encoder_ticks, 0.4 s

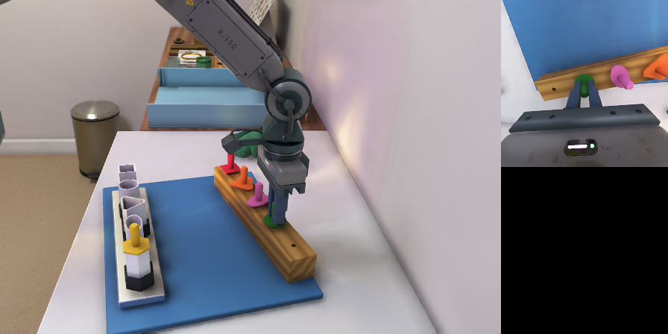R joints 15 59 1 74 0 47 -16, 665 -151 82, -1 1 -100, -4 100 1, 13. Torso joints 570. Base. Camera 427 -801 552, 24 84 -48, 97 -26 3
2214,2724,2057,2895,2043,2578,1866,13,570,0,0,2048

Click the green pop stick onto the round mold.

2216,2682,2060,2898,2040,2617,1856,0,570,0,0,2048
